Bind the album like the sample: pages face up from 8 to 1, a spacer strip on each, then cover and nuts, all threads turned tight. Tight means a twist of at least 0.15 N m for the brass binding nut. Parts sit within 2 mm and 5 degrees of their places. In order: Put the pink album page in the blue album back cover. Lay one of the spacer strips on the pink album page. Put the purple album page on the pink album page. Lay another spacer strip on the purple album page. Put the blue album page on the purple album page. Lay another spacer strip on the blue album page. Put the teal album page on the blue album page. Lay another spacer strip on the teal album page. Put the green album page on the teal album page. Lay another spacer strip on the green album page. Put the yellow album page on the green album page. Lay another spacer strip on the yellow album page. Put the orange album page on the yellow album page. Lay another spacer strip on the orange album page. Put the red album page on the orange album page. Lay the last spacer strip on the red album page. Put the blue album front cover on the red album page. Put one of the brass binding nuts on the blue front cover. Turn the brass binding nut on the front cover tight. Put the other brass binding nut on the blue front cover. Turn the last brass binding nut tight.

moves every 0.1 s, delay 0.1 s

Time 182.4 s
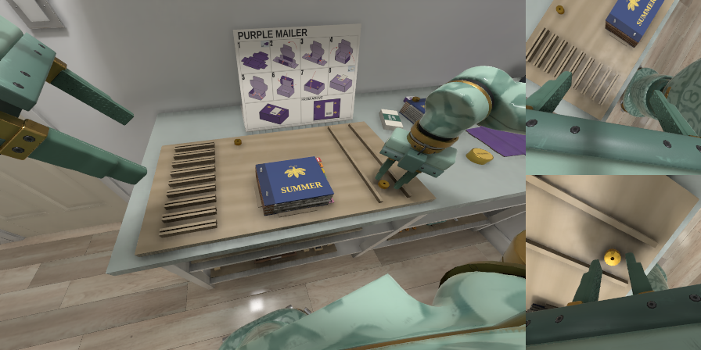C551 R579594319500600500578500437035e633531272 L459538294540588525552500415110e381504237 E479551

R500507499
R500504499
R500502500
hold
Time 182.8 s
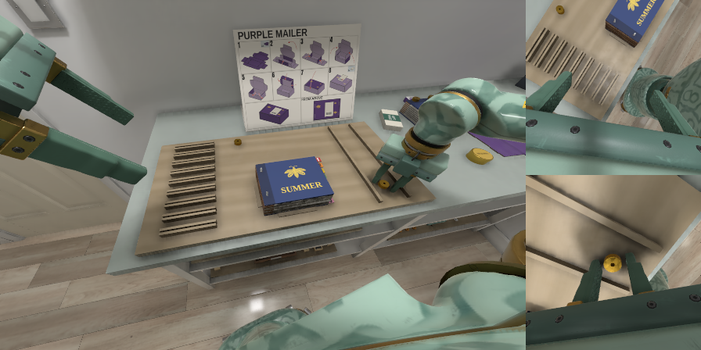C551 R579597319500600500578500437035e633531272 L459538294540588525552500415110e381504237 E479551

hold
hold
R500499500500500500466
hold
hold
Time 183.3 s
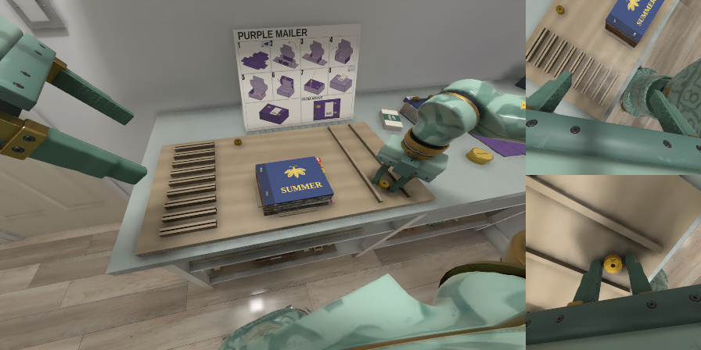C551 R579597320500600500578500437022e633531272 L459538294540588525552500415110e381504237 E479551

hold
R500497499
R499493499
R492486500500500502500
